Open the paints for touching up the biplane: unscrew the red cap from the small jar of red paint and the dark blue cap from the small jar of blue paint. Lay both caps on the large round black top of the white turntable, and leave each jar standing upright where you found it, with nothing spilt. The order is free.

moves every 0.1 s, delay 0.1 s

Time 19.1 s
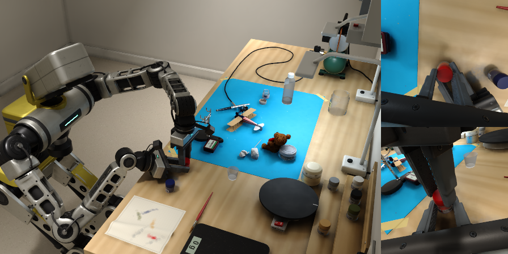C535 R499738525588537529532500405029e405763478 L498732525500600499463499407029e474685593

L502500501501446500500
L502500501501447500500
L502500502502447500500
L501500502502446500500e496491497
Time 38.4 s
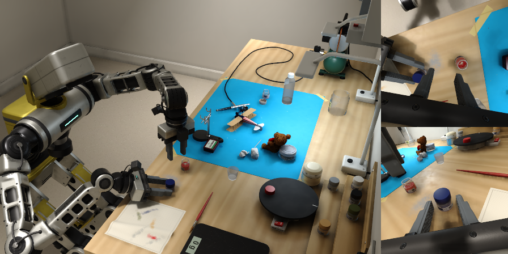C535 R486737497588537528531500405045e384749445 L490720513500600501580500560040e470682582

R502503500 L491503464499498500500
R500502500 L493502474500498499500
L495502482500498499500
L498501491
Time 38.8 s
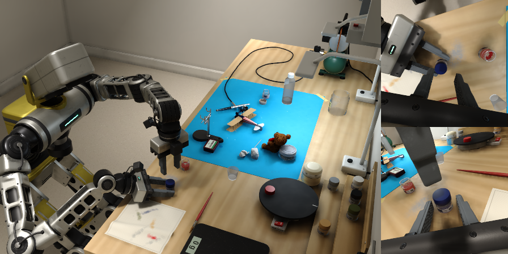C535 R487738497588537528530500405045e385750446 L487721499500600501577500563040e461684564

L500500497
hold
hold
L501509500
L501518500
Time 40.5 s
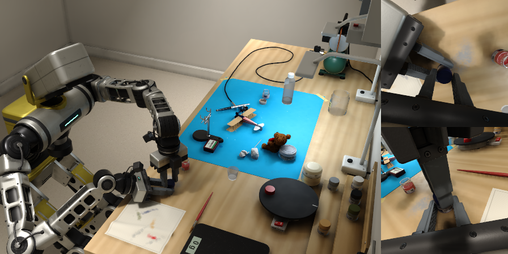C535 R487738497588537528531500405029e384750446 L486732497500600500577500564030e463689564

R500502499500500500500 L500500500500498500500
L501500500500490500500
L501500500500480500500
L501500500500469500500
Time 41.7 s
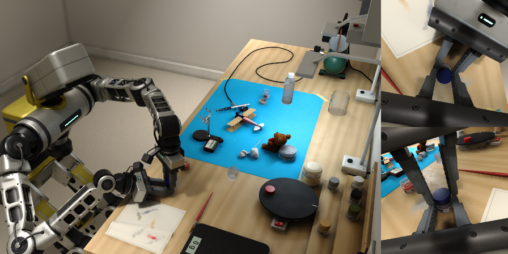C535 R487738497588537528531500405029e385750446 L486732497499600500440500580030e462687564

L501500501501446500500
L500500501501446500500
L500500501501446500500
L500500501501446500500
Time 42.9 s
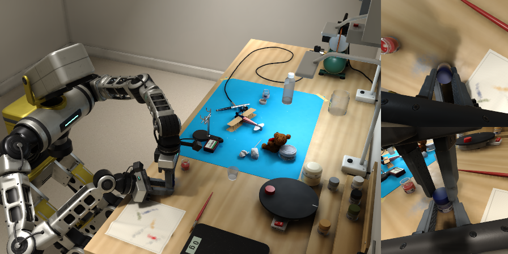C535 R487738497588537529531500405029e384750446 L487732497500600499495499400030e461684564

L499500500501489500500
hold
hold
L499500500500501500510
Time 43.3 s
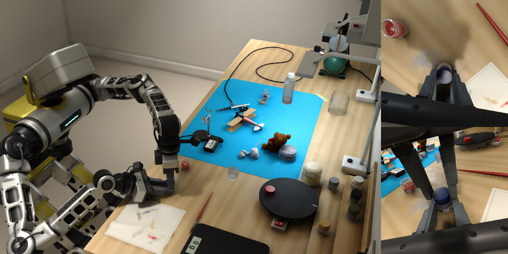C535 R487738497588537529531500405029e384750446 L487732497500600500513500401030e460683564

L499500500500500500509
hold
hold
L500500500500504500500
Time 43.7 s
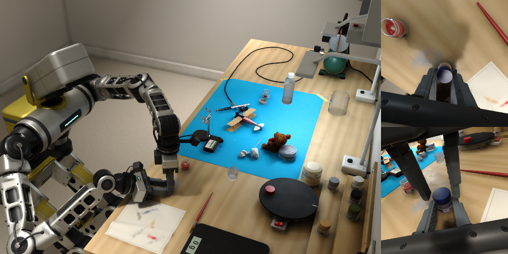C535 R487738497589537528531500405029e384750446 L486732497500600500513500401039e461683564

L500500500500522500500
L501500500500541500500
L501500500500549500500e500499499
L500500500501550500500
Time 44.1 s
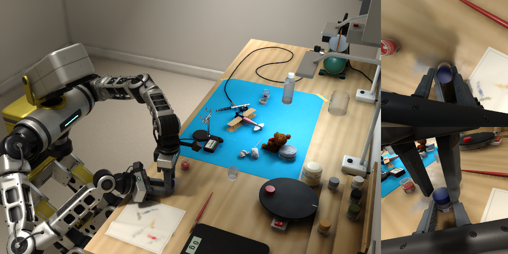C535 R487738497588537528531500405029e384750446 L487732497500600500472500404039e461684564

L500500500500550500500
L500500500500551501500
L501500500500551500500
L500501499500550500500
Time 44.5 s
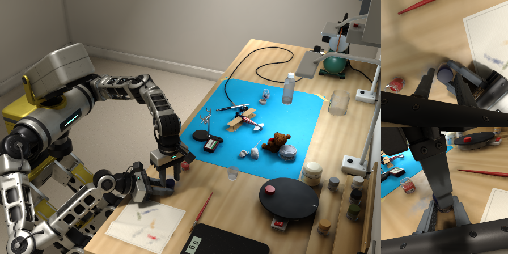C535 R487738497589537528531500405029e384750446 L487731497500600500413500450039e461684564

L500501500500550500500
L500500500500551500500
L500500500500551500500
L500500500500550501500
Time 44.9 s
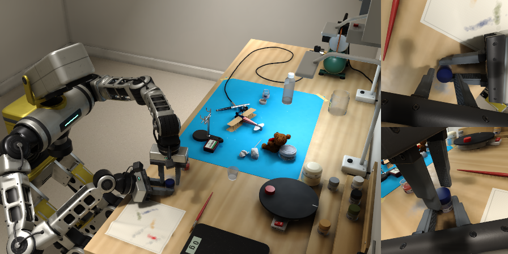C535 R487738497589537528531500405029e384750446 L487732497500600500403500525039e462686564

L500500500500550500500
L500500500500551500500
L501500500500551500500
L500500500500550500500
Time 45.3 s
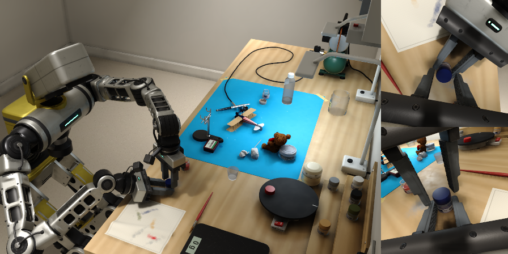C535 R487738497589537528531500405029e384750446 L487732497500600500447500585039e462687564

L500501500500550500500
L500501500500551500500
L500500500500551501500
L501500500500550500500
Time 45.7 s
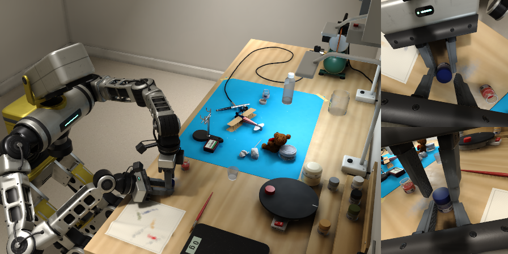C535 R487738497589537528531500405029e384750446 L486732497500600500521500598039e463688564

L500501499500550500500
L500501500500547500500
L500501500500530500500
hold
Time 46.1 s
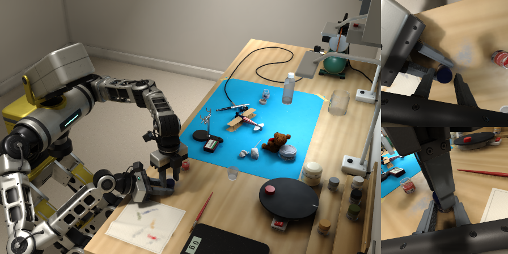C535 R487738497589537528531500405029e384750446 L487732497500600500579500561039e463689564

hold
hold
L500500500500500500461
hold
hold
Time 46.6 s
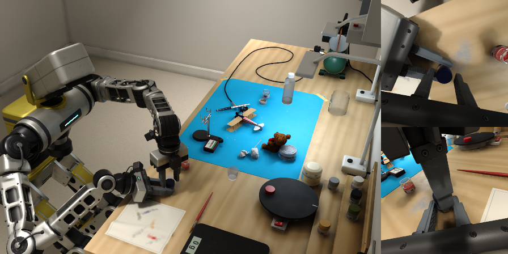C535 R487738497589537528531500405029e384750446 L486732497500600500582500558030e463689564

hold
L501500500500492500500
L501500500500480500500
L501500500500467500500
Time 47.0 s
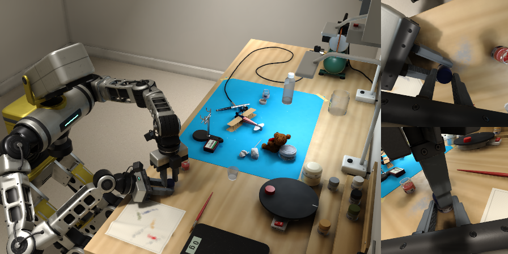C535 R487738497589537528531500405029e384750446 L486732497500600500579500562029e463689564

L501500500500457500500
L501500500501453500500
L501500500501452500500
L501500500500451499500e499494501
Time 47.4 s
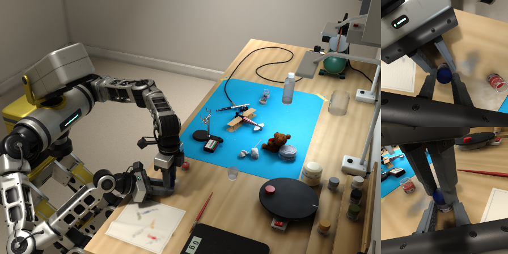C535 R487738497588537528531500405029e384750446 L486732497499600500531500595029e463689564

L501500501500451499500
L501500501500451500500
L501500501501451500500
L501500501501451500500
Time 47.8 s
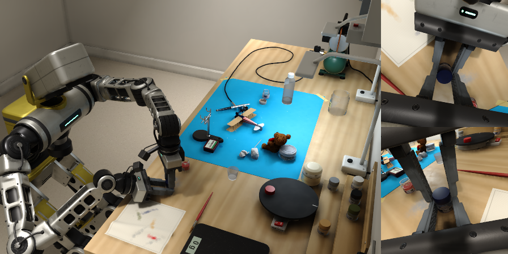C535 R487738497589537528531500405029e384750446 L486732497499600499459500591029e462687564

L500500501501452499500
L500500501501452499500
L500500501501451500500
L500499501501451500500
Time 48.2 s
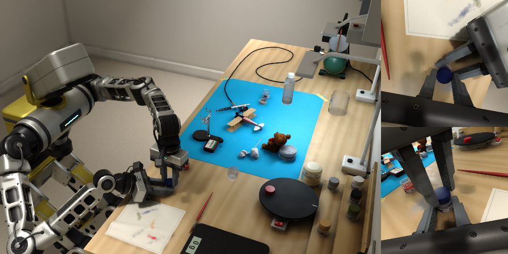C535 R487738497589537529531500405029e384750446 L486732497500600499408500540029e462686564

L500500501501451500500
L500498501500462500500
L500493501500482500500
L500492501
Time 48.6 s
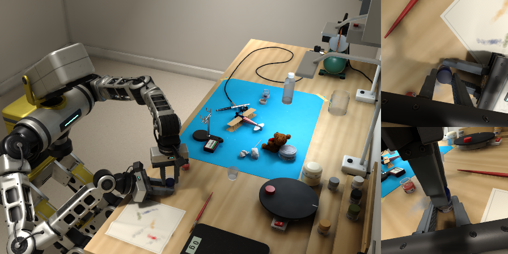C535 R487738497589537528531500405029e384750446 L487731497500600499404500473029e462685564

hold
hold
hold
hold
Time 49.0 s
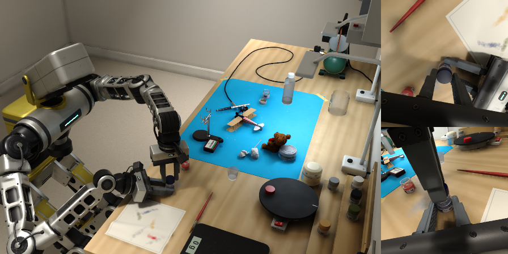C535 R487738497588537528531500405029e384750446 L487729497500600500405500470029e461684564

hold
L500501499
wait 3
R501502499500501501512
hold
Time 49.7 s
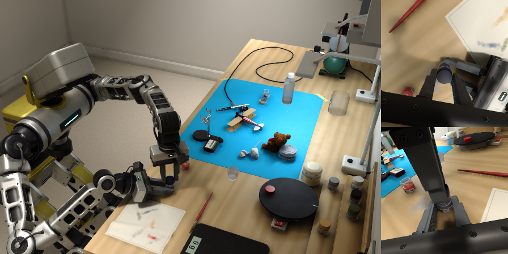C535 R487738497588537528531500405029e384750446 L487729497500600500405500470029e461685564

hold
hold
R500499500500500499500
R500494500500500497500
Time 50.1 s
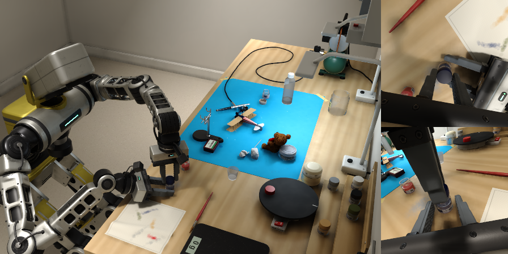C535 R487738497589537528530500405041e385750447 L487729497500600500405500470029e461685564

R500488500501500495500
R501483500502500494500
R501482500502500493500
R500483501502500493500
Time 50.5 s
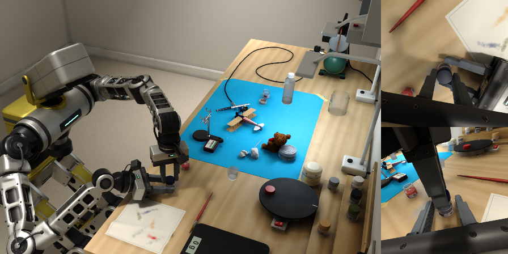C535 R488734497591531528530500405041e384750447 L487729497500600500405500470029e461685564

R500488501502500495500
hold
hold
R500500500
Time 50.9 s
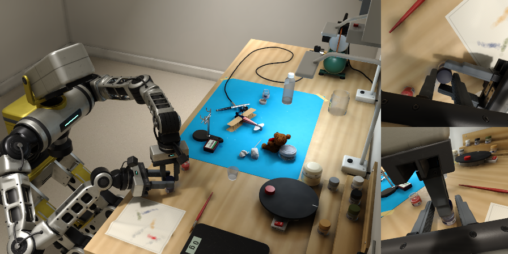C535 R488728497593524529530500405041e384751447 L487729497500600500405500470029e461685564

hold
R500500500500500500496
hold
R500500500500500500496
hold
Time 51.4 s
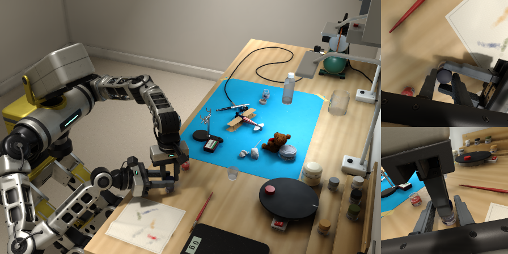C535 R488728497593524529530500405037e384751447 L487729497500600500405500470029e461685564

R500500500500500500496
hold
R500500499499500500496
hold
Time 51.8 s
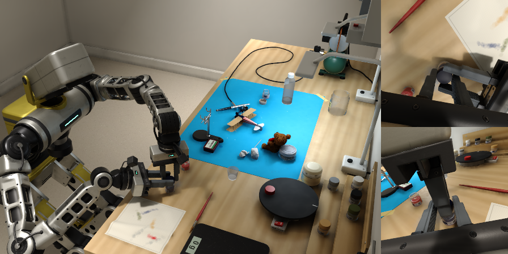C535 R488728498593524529530500405031e384751447 L487729497500600499405500470029e461685564

R500500499500500500500 L500500500501500500500
hold
hold
L500500501
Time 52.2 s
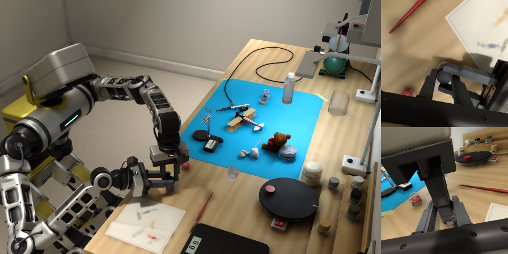C535 R488728497593524529530500405031e384751447 L487729497500600500405500470029e461685563

hold
L500500501500500500510
hold
hold
hold
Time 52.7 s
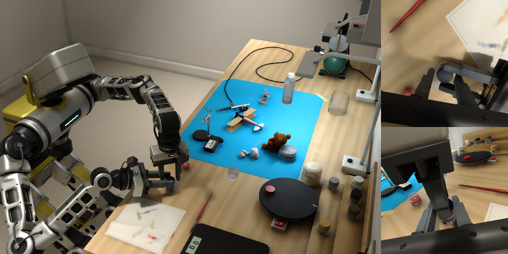C535 R488728497593524529530500405031e384751447 L487729497500600499405500469039e461685564

L500495500
L500487500
L499481500
L499479500
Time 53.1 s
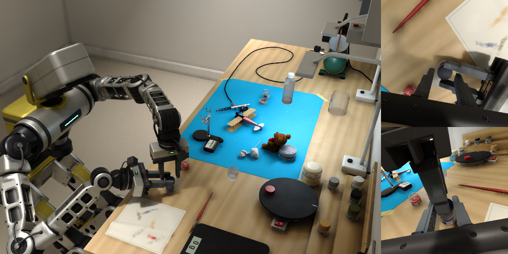C535 R488728497593524529530500405031e384751447 L487726497500600500405500470039e460684563

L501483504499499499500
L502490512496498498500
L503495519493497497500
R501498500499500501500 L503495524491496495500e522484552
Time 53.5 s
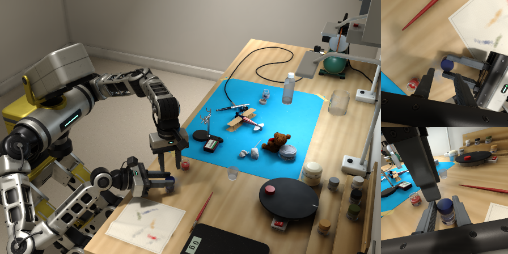C535 R488728497593524529530500405031e384751447 L487719500502600496405501468039e461679567

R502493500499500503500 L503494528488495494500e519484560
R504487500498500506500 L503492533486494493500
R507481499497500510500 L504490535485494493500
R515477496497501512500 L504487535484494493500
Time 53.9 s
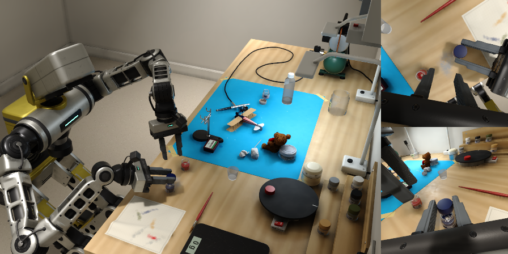C535 R489724497591531529530500405031e388748446 L488716513514596478409504459039e469673593

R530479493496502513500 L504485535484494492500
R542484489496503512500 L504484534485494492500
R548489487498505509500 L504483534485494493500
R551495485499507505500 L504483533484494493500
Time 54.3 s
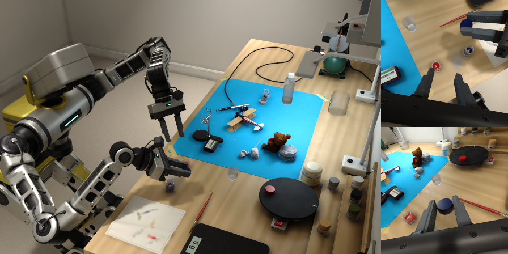C535 R503716494584548524527500404031e406734449 L490710529529586457414504450039e469673620

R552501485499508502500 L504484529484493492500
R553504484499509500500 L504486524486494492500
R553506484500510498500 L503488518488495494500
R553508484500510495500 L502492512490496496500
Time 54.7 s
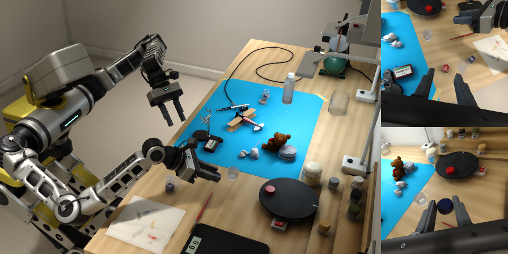C535 R526716488584552513516500401032e419725459 L492703541543570443419501441039e464678641

R553510483500511491500 L501496505495498498500
R550512484500511489500
R544513486500510487500
R536514488499509486500 L500500500500500500500
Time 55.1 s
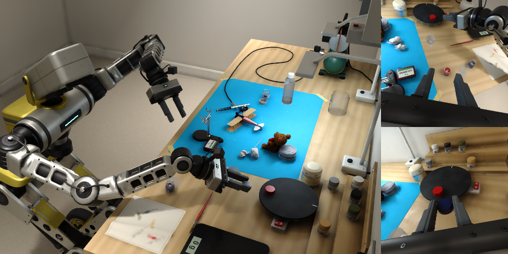C535 R549721481591541500500500400031e429720473 L492701543546564439421500439039e462681647

R527516491499506488500
R518517495499503490500
R510514497500502493500
R505511498
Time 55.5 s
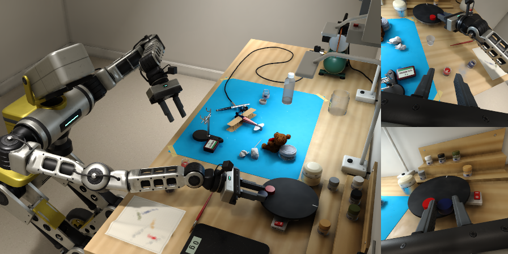C535 R559727479596526493493500400031e434717485 L492701543546564439421500439039e462681647

R502505500500500499500
hold
hold
hold
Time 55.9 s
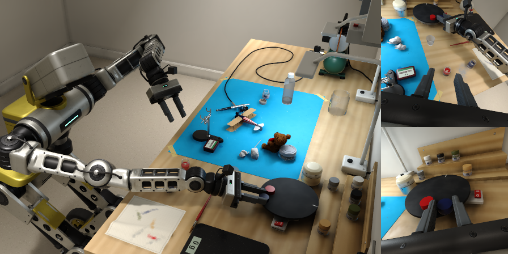C535 R560729478597524493493500400031e435716488 L492701543546564439421500439039e462681647

hold
hold
L501500501
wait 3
R500500500500500500510
R500500500500500500507
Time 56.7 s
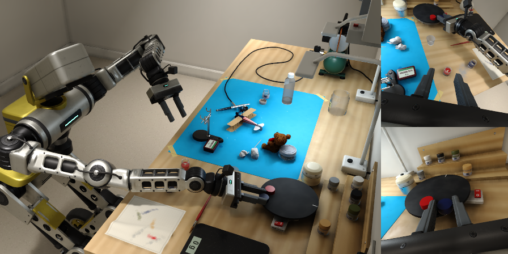C535 R560729478597524493493500400031e435716488 L492701543546564439421500439039e462681647

hold
hold
R499499500
R494498500500500503500
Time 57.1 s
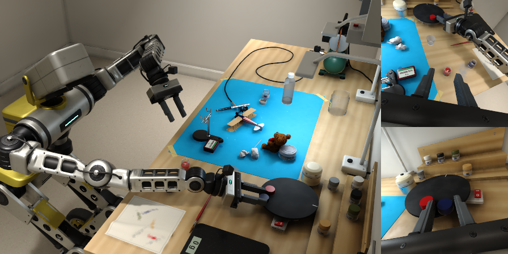C535 R560729478597524493493500400038e435716488 L492701543546564439421500439039e462681647

R488499499500500506500
R484500498501500507500
R485501496501500507500
R490501491500500505500
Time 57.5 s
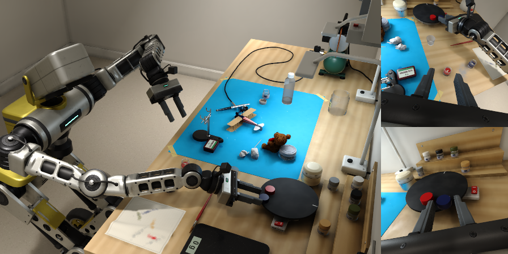C535 R555728478595531493492500400038e432721481 L492701543546564439421500439039e462681647

R495500488
R500500489500500499500
R506499493500500496500
R511500496500500493500
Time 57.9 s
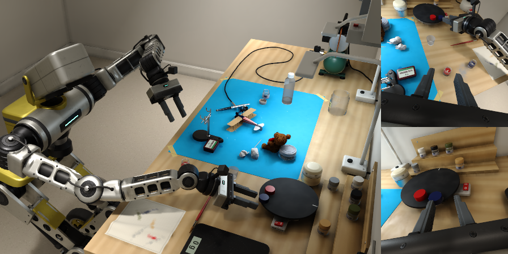C535 R553729474594535493492500400038e430722477 L492701543546564439421500439039e462681647

R514500499499500492500
R514500500499500492500
R510500499499500493500
hold
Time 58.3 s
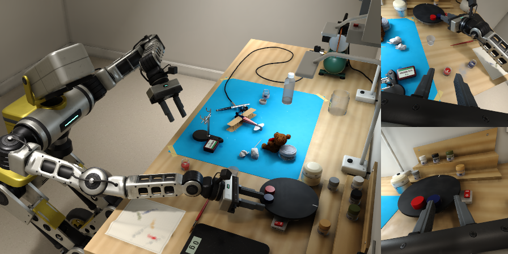C535 R558729473597524493493500400038e433718483 L492701543546564439421500439039e462681647

R501500499
hold
hold
R495496501501500503507e495503484
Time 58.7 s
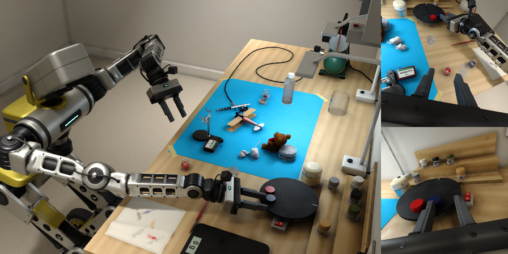C535 R559728472597521493492499400038e434717486 L492701543546564439421500439039e462681647

R489492502501499507500
R479489501501498511500
R471484503501497513500
R462480503501495514500
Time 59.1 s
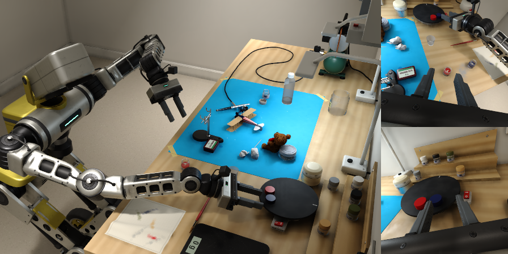C535 R555725473595530494494500400045e431718476 L492701543546564439421500439039e462681647

R457479504501494514500
R455478504500494512500
R456477504500495510500
R458478502500496508500
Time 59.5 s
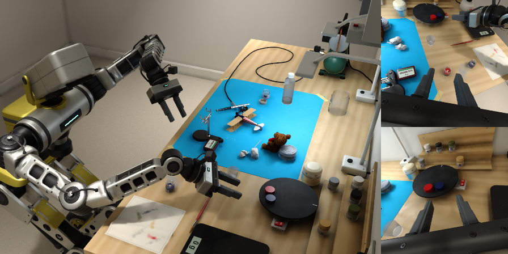C535 R537716474588548501501500400045e423717461 L492701543546564439421500439039e462681647

R461479501500497506500
R468483500500498505500
R476486501500498504500
R487492500
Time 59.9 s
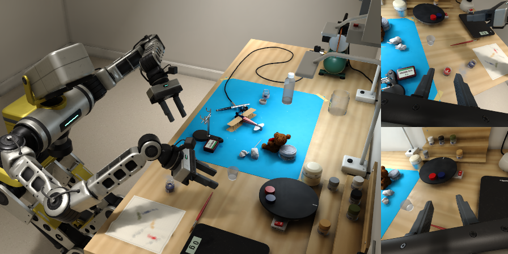C535 R520708474583556504505499400045e416714452 L492701543546564439421500439039e462681647

R496497500
hold
hold
R500500500
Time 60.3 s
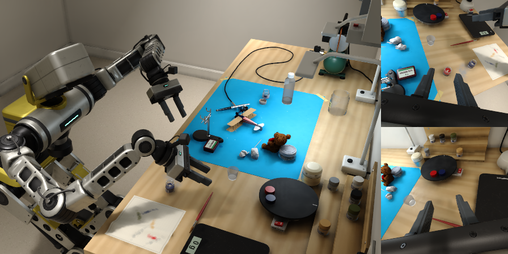C535 R516706474582557505506499400045e414713451 L492701543546564439421500439039e462681647

hold
hold
hold
hold
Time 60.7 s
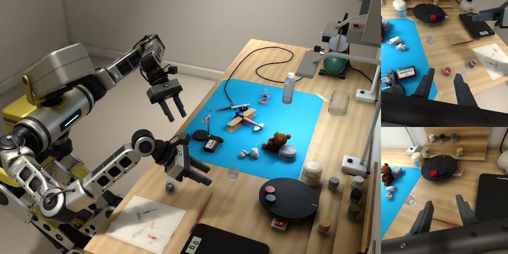C535 R516706474582557505506499400045e414713451 L492701543546564439421500439039e462681647

hold
hold
hold
hold
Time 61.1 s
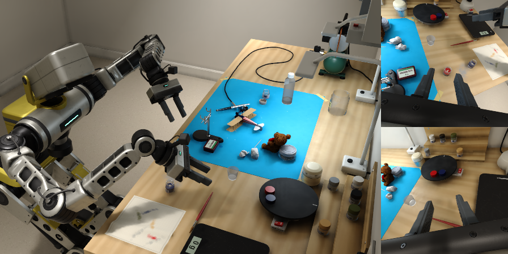C535 R516706474582557505506499400045e414713451 L492701543546564439421500439039e462681647

done
